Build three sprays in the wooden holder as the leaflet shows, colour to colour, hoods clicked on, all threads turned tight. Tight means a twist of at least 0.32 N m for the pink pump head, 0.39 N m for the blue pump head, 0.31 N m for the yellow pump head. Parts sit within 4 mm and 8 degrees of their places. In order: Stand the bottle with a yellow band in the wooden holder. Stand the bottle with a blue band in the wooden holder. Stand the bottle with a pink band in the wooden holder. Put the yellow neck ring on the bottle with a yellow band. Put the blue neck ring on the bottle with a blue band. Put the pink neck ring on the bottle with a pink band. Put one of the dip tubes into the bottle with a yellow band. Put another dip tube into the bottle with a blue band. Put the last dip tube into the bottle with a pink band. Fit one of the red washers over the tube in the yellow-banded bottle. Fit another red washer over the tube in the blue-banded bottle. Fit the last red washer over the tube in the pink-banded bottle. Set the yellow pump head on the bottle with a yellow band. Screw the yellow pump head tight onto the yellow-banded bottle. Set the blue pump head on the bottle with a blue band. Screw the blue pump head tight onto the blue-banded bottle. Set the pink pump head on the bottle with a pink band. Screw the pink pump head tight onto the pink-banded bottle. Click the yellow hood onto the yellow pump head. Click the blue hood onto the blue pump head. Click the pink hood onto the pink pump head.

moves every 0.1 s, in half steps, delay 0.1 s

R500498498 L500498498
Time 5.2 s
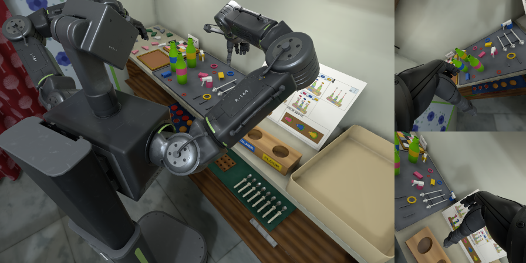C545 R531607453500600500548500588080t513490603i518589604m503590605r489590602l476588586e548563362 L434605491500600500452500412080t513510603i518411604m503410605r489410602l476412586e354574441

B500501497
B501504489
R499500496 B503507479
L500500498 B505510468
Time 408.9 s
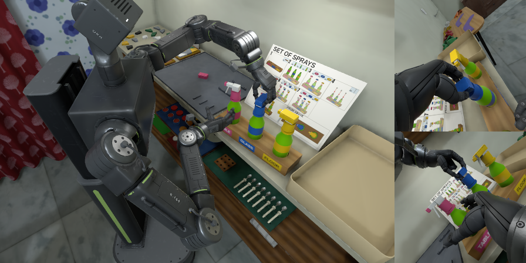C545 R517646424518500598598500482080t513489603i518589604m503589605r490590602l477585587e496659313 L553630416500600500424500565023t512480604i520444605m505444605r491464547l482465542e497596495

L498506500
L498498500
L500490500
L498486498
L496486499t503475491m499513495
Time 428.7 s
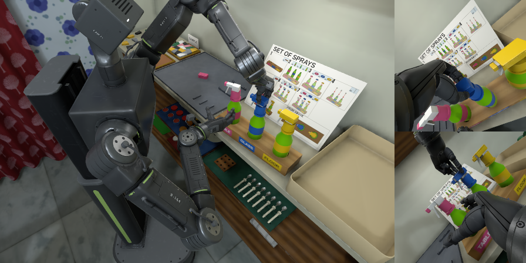C545 R517646424518500598598500482080t513489603i518589604m503589605r490590602l477585587e496659313 L554629417499600500426499433023t512480604i519445605m505445605r491464547l482465542e496553457

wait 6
Lt502474492i500511497
hold
hold
hold
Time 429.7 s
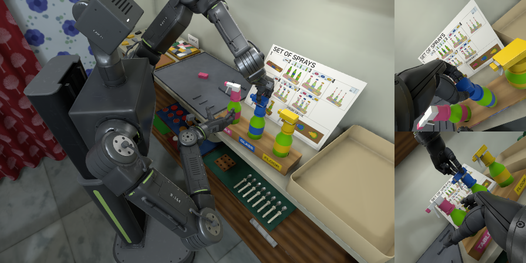C545 R517646424518500598598500482080t513489603i518589604m503589605r490590602l477585587e496659313 L554629417499600500426499433023t512480604i520445605m505445605r491464547l482465542e496553456

hold
hold
hold
hold
hold
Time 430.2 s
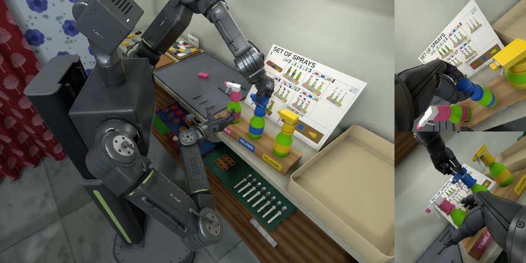C545 R517646424518500598598500482080t513489603i518589604m503589605r490590602l477585587e496659313 L554629417499600500426499433023t512480604i520445605m505445605r491464547l482465542e496553457

hold
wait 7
Lt501480494i499508497m500510496
L498498500t500493499i499503499m500503499
Lt500501500i500499500m500499500
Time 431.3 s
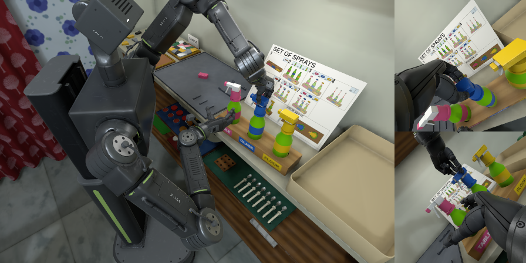C545 R517646424518500598598500482080t513489603i518589604m503589605r490590602l477585587e496659313 L554629417499600500426499433024t512480604i520444605m506444605r491464547l482465542e496553457

Lt500501500i500499500
Lt500501500i500498500m500498500
L498496500t500502500i500498500m500498500
L498492500t501505500i500495500m500494500r500501501l500501501
L498484500t501509499i500489500m500489500l501502502
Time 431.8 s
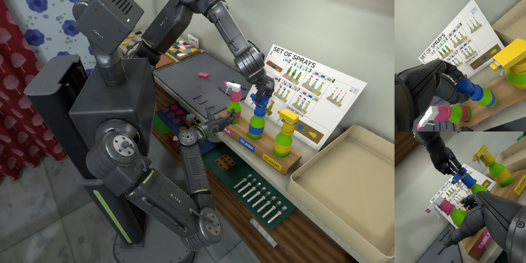C545 R517646424518500598598500482080t513489603i518589604m503589605r490590602l477585587e496659313 L554629417499600500426499433031t512484605i520441605m506440605r491464547l482465543e495553457

L498474500t501511499i500486500m500487500r500501505l500501503
L498462502t500508500r500501504l501502504e486488500
L500442512500498498500l500501505e469472496
L500428528r500502503e457466508
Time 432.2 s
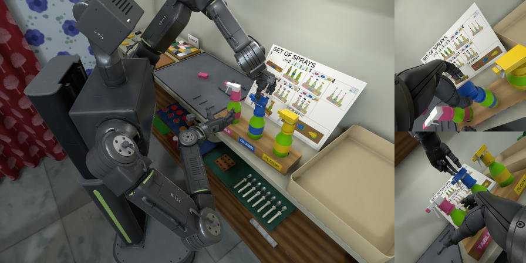C545 R517646424518500598598500482080t513489603i518589604m503589605r490590602l477585587e496659313 L554623418500600500426499432055t512495604i520427605m506428605r492466551l482467547e492550457

L503438558497510496500r500501503e457480553
L503464589495524497500r500500502l500500501e461508603
L507498614495536495500l501500501e463534635
L507522626495538497500r500499501e468566654
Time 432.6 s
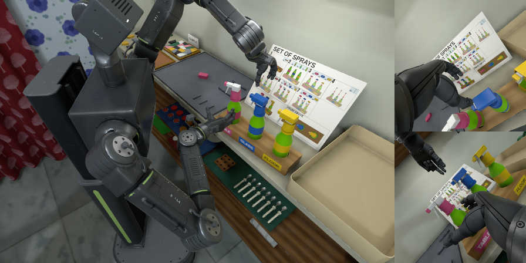C545 R517646424518500598598500482080t513489603i518589604m503589605r490590602l477585587e496659313 L556615431502600497419500441055t512495604i520427605m506427605r492467554l482467549e485550472

L505532631495538497500e466598663
L499536630495538497500r500500501e457626662
L489538631495540495500e439636647
L479540629495536495500e423636625
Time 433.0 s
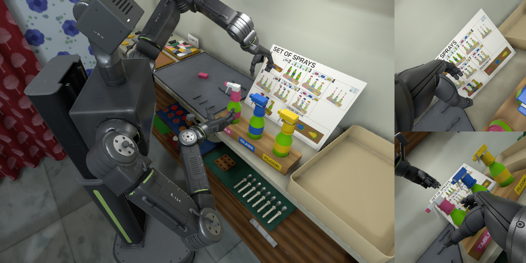C545 R517646424518500598598500482080t513489603i518589604m503589605r490590602l477585587e496659313 L556621454503600493407500463055t512495604i520427605m506427605r492466555l482467550e477569500

L462540627495512495500
L449538621495486497500
L436538611495468497500
L430536599496462499500
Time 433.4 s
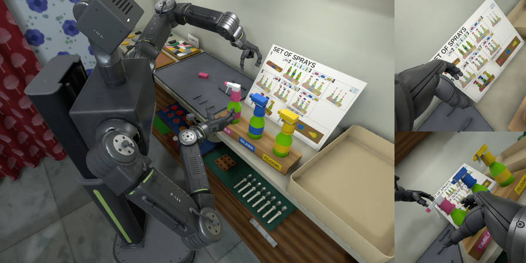C545 R517646424518500598598500482080t513489603i518589604m503589605r490590602l477585587e496659313 L548628476506599490408502462055t512495604i520427605m506427605r492467555l482467550e461589515

L438528576498466498500
L453520551498474500500
L465512534498482500500
L470510529500486500500
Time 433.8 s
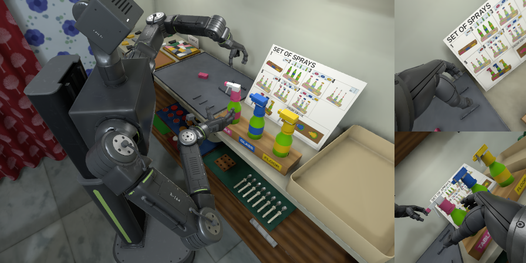C545 R517646424518500598598500482080t513489603i518589604m503589605r490590602l477585587e496659313 L539633488509599489415502447055t512495604i520427605m506427605r492467555l482467550e451601519

L472510526500486500500
L472510526498486500500
Re500500500 L461514540498482500500e456520503
L446518561498474498500e434516502
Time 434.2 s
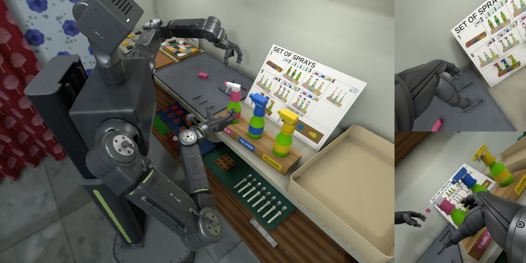C545 R517646424518500598598500482080t513489603i518589604m503589605r490590602l477585587e496659313 L535635493510599488420501440055t512495604i520427605m506427605r492467555l482467550e446607519

L431526581498468498500e409514499
L418530601497464496500e392504492
L421532607497468496500e393494486
L425534608497472496500e400484480
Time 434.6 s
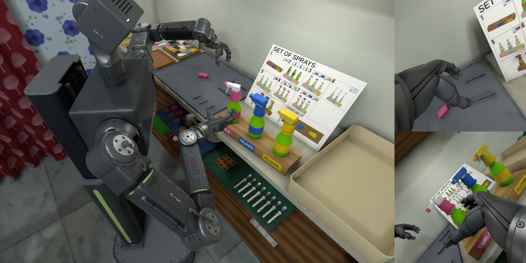C545 R517646424518500598598500482080t513489603i518589604m503589605r490590602l477585587e496659313 L522640509514598488433501426055t512495604i520427605m506427605r492467555l482467550e428609518

L429534610497474496500e412484479
L434534613497474496500e425492475
L436542611497474496500e442500476
L441558604497474496500
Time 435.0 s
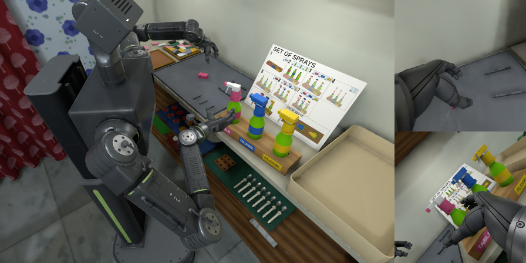C545 R517646424518500598598500482080t513489603i518589604m503589605r490590602l477585587e496659313 L511647529518598488446500416055t512495604i520427605m506427605r492467555l482467550e414607514

L448576589497476496500
L461592564497482496500
L474600540499488496500
L487592518499494496500e506516501
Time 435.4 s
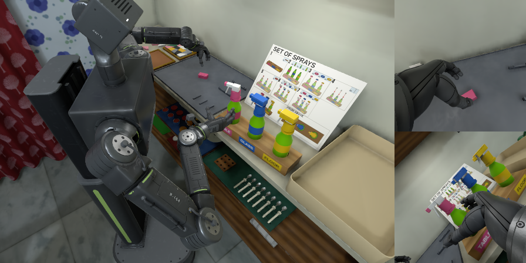C545 R517646424518500598598500482080t513489603i518589604m503589605r490590602l477585587e496659313 L504662542522597489456500410055t512495604i520427605m506427605r492467555l482467550e410607512

L495572505500496498500
L498540498
hold
hold
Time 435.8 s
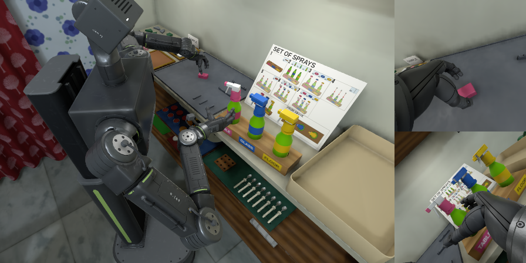C545 R517646424518500598598500482080t513489603i518589604m503589605r490590602l477585587e496659313 L503672543523597489458500409055t512495604i520427605m506427605r492467555l482467550e411609512

hold
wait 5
L500514500t501497500i500504500m500503500
L501530504t501495500i500506500m500505500
L501538504500502498500t500495500i500506500
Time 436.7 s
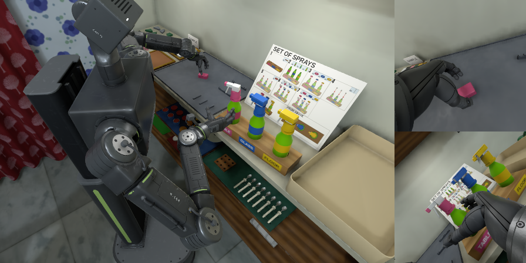C545 R517646424518500598598500482080t513489603i518589604m503589605r490590602l477585587e496659313 L503673543523597489458500409052t512494604i520429605m506429605r492467555l482467550e412610513

L501538504t500495500i500505500m500505500
L500528500t500495500i500505500m500505500
L500518500t500496500i500505500m500505500
L498508498t500496500i500504500m500505500
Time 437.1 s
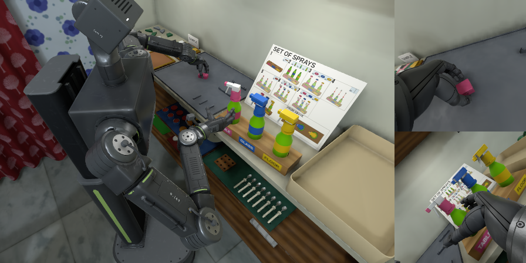C545 R517646424518500598598500482080t513489603i518589604m503589605r490590602l477585587e496659313 L504680544524597488457500410039t513488604i520436605m506435605r492467555l482467550e414610514

Lt500496500i500504500m500505500
Lt500496500i500504500m500505500
Lt500496500i500504500m500505500
Lt500496500i500504500m500505500
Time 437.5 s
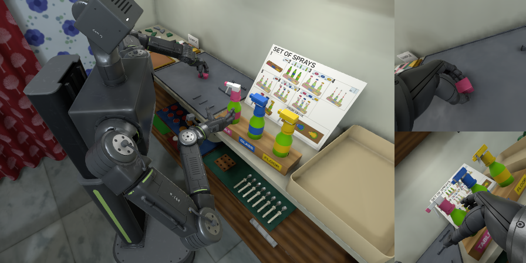C545 R517646424518500598598500482080t513489603i518589604m503589605r490590602l477585587e496659313 L504681544524597489457500410029t513483604i520441605m506441605r492467555l482467550e414610514

Lt500496500i500504500m500505500
Lt500501500i500504500m500499500
Lt500494499i499501500m500502499
L500494498t501483496i499505498m499507497r500499498l500500498
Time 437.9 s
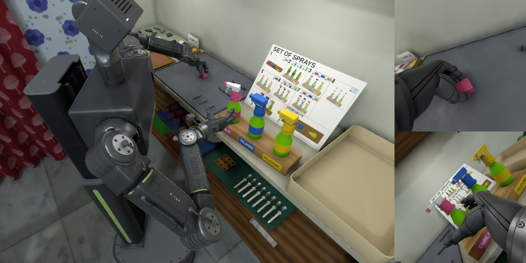C545 R517646424518500598598500482080t513489603i518589604m503589605r490590602l477585587e496659313 L504681544524597489457500410027t513483605i520444605m506443605r492467555l482467550e414610514

L500486498t502473492i498510497m499512496r500500497
L498472498t503473491i498512496m499513495
L498462498i498514496m500514495r500500498l501500498
L498458498t502474491m500514494r500500498
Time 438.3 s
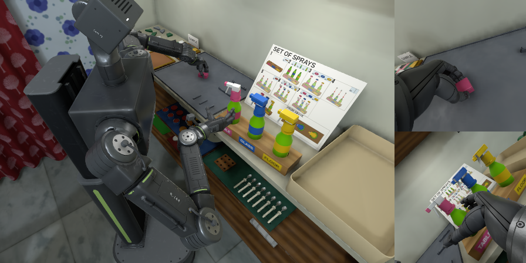C545 R517646424518500598598500482080t513489603i518589604m503589605r490590602l477585587e496659313 L504678544524597489457500410023t513479604i519444605m505444605r492466553l482467548e413610513

L498462498r500500498l501500498
L498474498r500500498l500500498
hold
Li499513496r500500498l500500498
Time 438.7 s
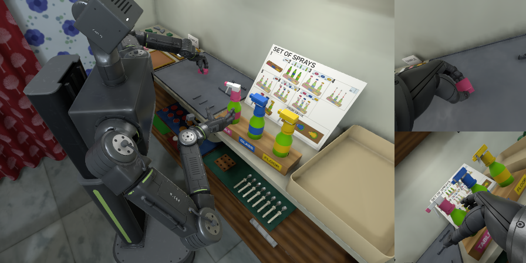C545 R517646424518500598598500482080t513489603i518589604m503589605r490590602l477585587e496659313 L504672544524597489457500410023t513480605i520444605m506444605r492466550l483467546e412609513

hold
hold
hold
Lr500499499l500499499
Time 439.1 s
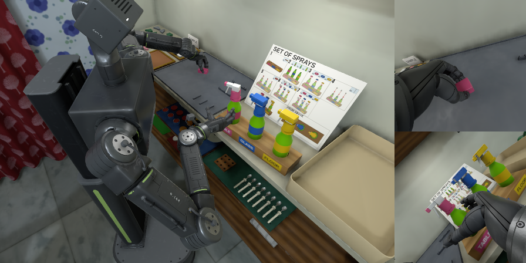C545 R517646424518500598598500482080t513489603i518589604m503589605r490590602l477585587e496659313 L504672544524597489457500410023t513480605i521445605m506444605r492466548l482467544e412609513

hold
hold
hold
Lr499499499l500499500
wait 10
Lt504473490r500499500
hold
hold
hold
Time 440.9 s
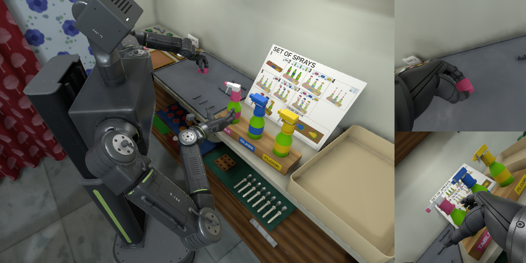C545 R517646424518500598598500482080t513489603i518589604m503589605r490590602l477585587e496659313 L504672544524597489457500410023t514480605i521444605m506444605r491464547l482465543e412609513

hold
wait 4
Le505490503
Re502502500 Le511468504
Le521448507
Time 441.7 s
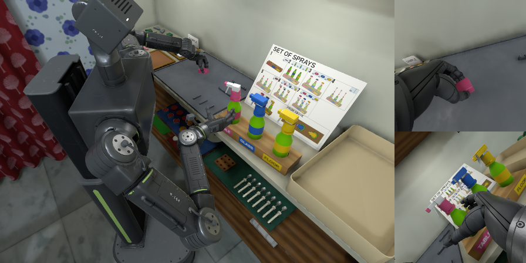C545 R517646424518500598598500482080t513489603i518589604m503589605r490590602l477585587e496659313 L504672544524597489457500410023t514480604i521444605m506444605r491464547l482465543e412607513

Le525438506
Le525440504
Le531442504
Lt502474491e529446502
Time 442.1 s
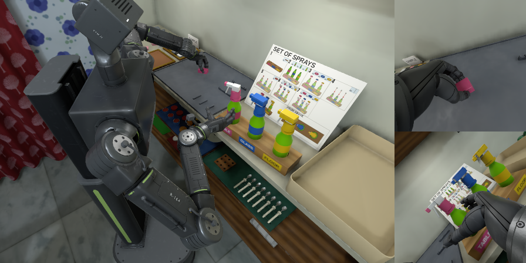C545 R517646424518500598598500482080t513489603i518589604m503589605r490590602l477585587e496659313 L504672544524597489457500410023t514480604i521444605m506444605r491464547l482465543e417596514

Le535448501
Le534450499
Le538452498
Le538454496
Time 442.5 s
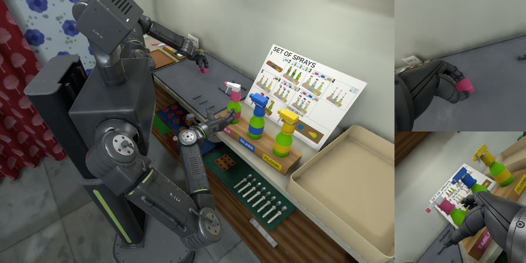C545 R517646424518500598598500482080t513489603i518589604m503589605r490590602l477585587e496659313 L504672544524597489457500410023t514480605i521444605m506444605r491464547l482465543e423587514

L498496498e542456496
Le542456494
L501490494e539458492
L511476482e531462489
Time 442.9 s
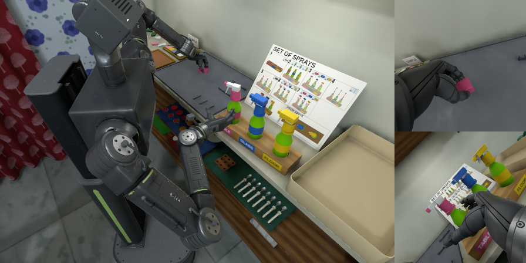C545 R517646424518500598598500482080t513489603i518589604m503589605r490590602l477585587e496659313 L504672544524597489457500410023t514480605i521444605m506444605r491464547l482465543e429579513

L526458468
L544446445500502500500
L558442427
L570442413500504500500
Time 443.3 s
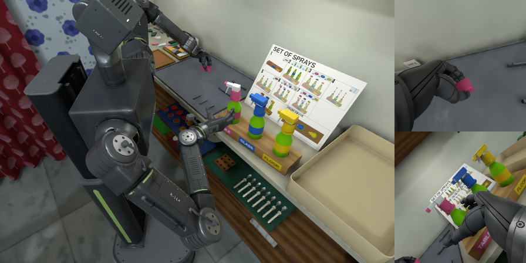C545 R517646424518500598598500482080t513489603i518589604m503589605r490590602l477585587e496659313 L511664536523597489456500410023t514480605i521444605m506444605r491464547l482465543e433573511

L575444408
L577444408500504500500
L577446406e540516510
L577444406500504500500e546526513
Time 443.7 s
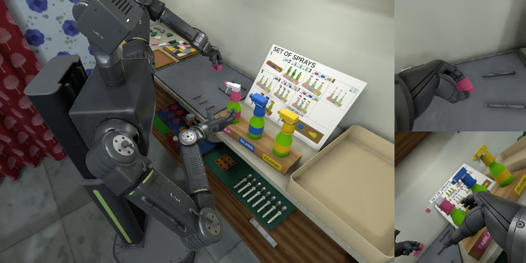C545 R517646424518500598598500482080t513489603i518589604m503589605r490590602l477585587e496659313 L525654520523597489455500411023t514480605i521444605m506444605r491464547l482465543e439574512

L579444405e557534516
L579444405500504498500e567534512
L575444406e576508497
L570442403e583472475
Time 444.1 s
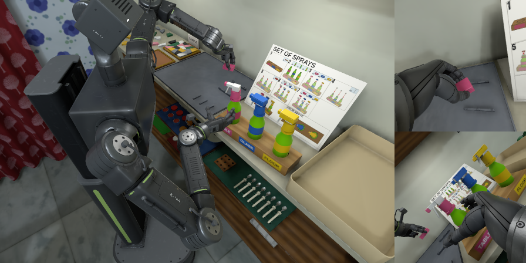C545 R517646424518500598598500482080t513489603i518589604m503589605r490590602l477585587e496659313 L539645504522597489453500411023t514480605i521444605m506444605r491464547l482465543e450578513

L563440396498504498500e587444457
L554440387498506498500e581432444
L541440383
L521440380498506498500
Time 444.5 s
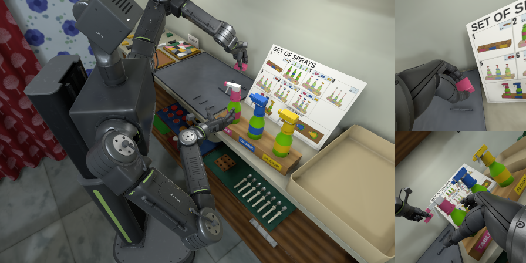C545 R517646424518500598598500482080t513489603i518589604m503589605r490590602l477585587e496659313 L549635485522597488452500412023t514480605i521444605m506444605r491464547l482465543e465567504

L500442379
L478444378500504498500
L460448381500504498500t501474491m498513495
L444452385500504498500
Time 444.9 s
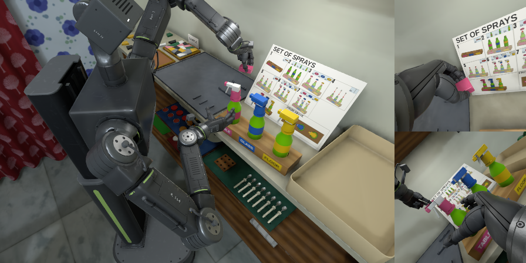C545 R517646424518500598598500482080t513489603i518589604m503589605r490590602l477585587e496659313 L547625464522597488450501413023t513480605i521444605m506444605r491464547l482465543e470557494

L437458390498504500500
L436470396498504500500
L444486409e510472458
L460512435500502500500e522488468
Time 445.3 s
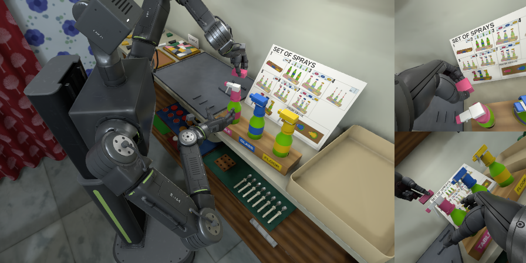C545 R517646424518500598598500482080t513489603i518589604m503589605r490590602l477585587e496659313 L536620446522597487448501414023t512480604i520444605m504444605r491464547l482465543e470549485

L476526461
L489522483
hold
hold
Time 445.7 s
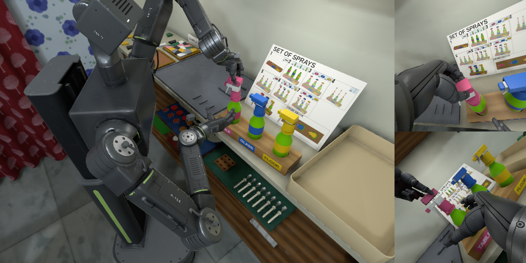C545 R517646424518500598598500482080t513489603i518589604m503589605r490590602l477585587e496659313 L534623441522597487448501415023t512480604i520444605m504444605r491464547l482465543e473549482

L496498499
hold
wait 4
L498500498
L498504498500498500500
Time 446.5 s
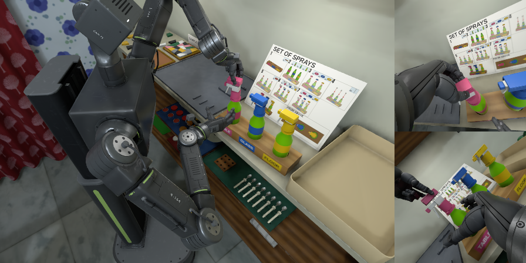C545 R517646424518500598598500482080t513489603i518589604m503589605r490590602l477585587e496659313 L533623441522597487448500415023t512480604i520444605m504444605r491464547l482465543e473549482

L498512498
L498518498
L498524498
L498526498
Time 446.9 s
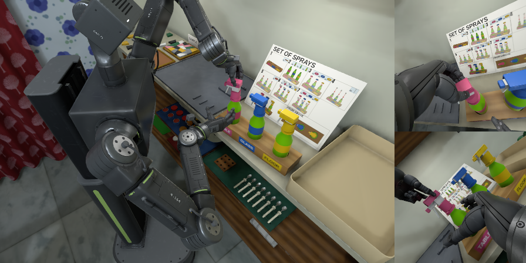C545 R517646424518500598598500482080t513489603i518589604m503589605r490590602l477585587e496659313 L533626440522597487449500414023t512480604i520444605m504444605r491464547l482465543e475549481

L498524500
L498518500
L498514500
L498516498e515512504
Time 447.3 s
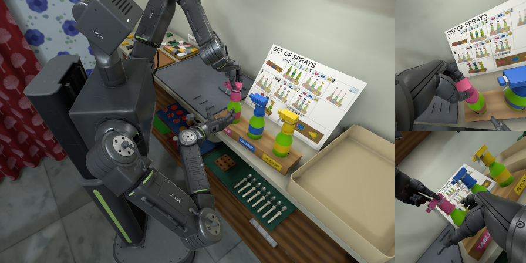C545 R517646424518500598598500482080t513489603i518589604m503589605r490590602l477585587e496659313 L533629441523597487449501414023t513480604i520444605m505444605r491464547l482465543e476550481

L500518500e515512504
L500518500
hold
hold
L500506500
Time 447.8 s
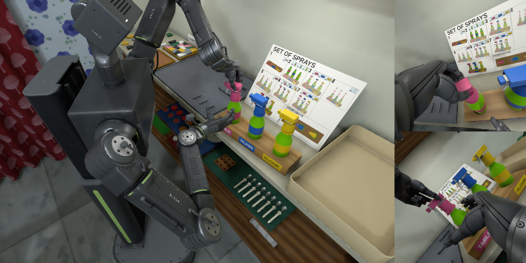C545 R517646424518500598598500482080t513489603i518589604m503589605r490590602l477585587e496659313 L533630440523596487449501414022t513480604i520444605m505444605r491464547l482465543e477551482

L498498500
L498490500
L498486500
L498486498
